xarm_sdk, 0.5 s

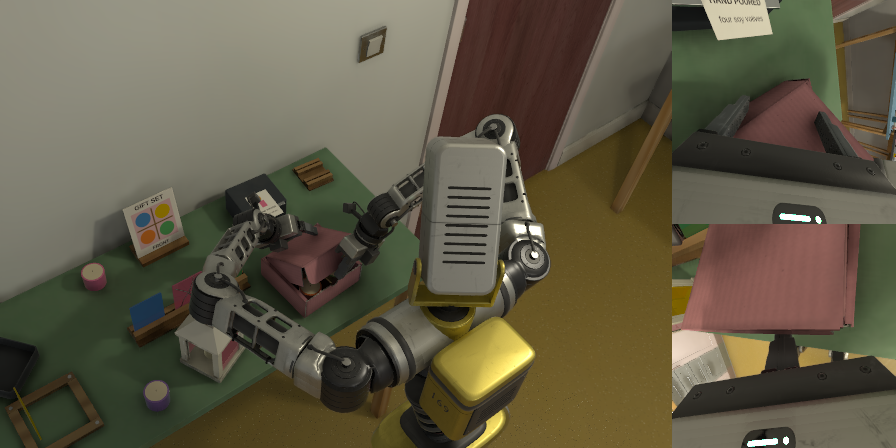R 377 -44 100, 10 42 -90, 14 -91 -40, 0. L 532 -23 86, 7 -66 -74, -50 -67 55, 92. Base. Camera -432 717 1592, 48 -43 -76, -60 -80 7
right.set_servo_cartesian([376.6, -43.8, 99.5, -156.0, -8.6, 4.7])
right.set_gripper_position(0)
left.set_servo_cartesian([531.5, -23.4, 86.0, 143.6, -22.4, -21.4])
left.set_gripper_position(713)
base.move(0.0, 0.0, 0.0)

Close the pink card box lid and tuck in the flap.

right.set_servo_cartesian([375.7, -45.3, 87.0, -156.1, -14.2, 4.5])
right.set_gripper_position(1)
left.set_servo_cartesian([520.0, -20.5, 68.8, 146.8, -24.0, -27.4])
left.set_gripper_position(710)
base.move(-0.1, 0.0, 0.0)
